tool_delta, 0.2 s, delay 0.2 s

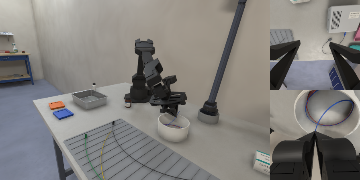R 182 280 553, 55 80 24, -73 32 60, 0. L 379 143 219, 0 100 -7, 64 -5 -76, 66. Camera 373, 1 30 95, 100 -3 0

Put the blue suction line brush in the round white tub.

R523502522495518492500
